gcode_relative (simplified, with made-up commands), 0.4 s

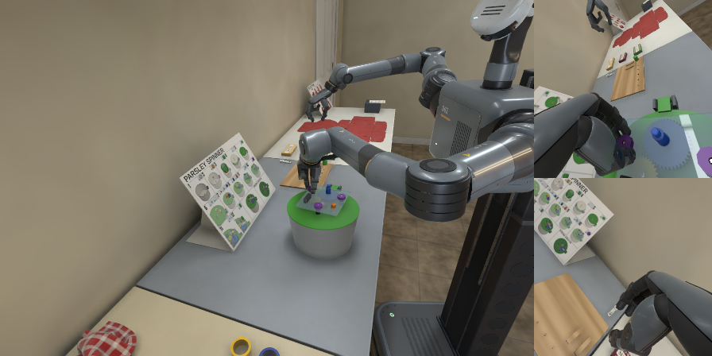R 470 -523 256, 0 1 -100, 100 -1 0, 31, tips 17 23 123, 26 70 125, 6 70 125, -13 40 66. L 523 -29 171, 0 1 -100, -17 98 1, 17, tips 17 -29 123, 25 -61 124, 6 -62 124, -14 -42 57. Base. Camera 565 820 662, 11 -88 -47, -99 -8 -7

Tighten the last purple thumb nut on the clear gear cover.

T1 G91 G1 X0.0 Y0.0 Z0.0 A0.0 B0.0 C0.0 S30.1
T2 G91 G1 X-1.0 Y0.7 Z-0.1 A0.1 B0.0 C-35.7 S1.6
